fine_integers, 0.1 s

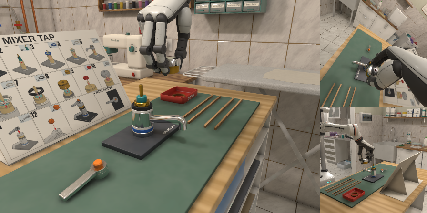R 592 269 188, 0 -2 -100, -4 100 -2, 40, tips 22 36 176, 35 96 178, 9 97 177, -15 61 79, -31 59 73. Camera 181 697 296, 68 -65 -35, -69 -72 -2
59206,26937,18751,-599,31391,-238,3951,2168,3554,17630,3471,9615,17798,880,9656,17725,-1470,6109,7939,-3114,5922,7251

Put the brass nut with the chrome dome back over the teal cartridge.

59953,31781,19132,-3811,31238,-48,2479,2585,6859,16629,3175,7762,17291,836,8098,17142,-1467,6091,7918,-3043,5912,7256
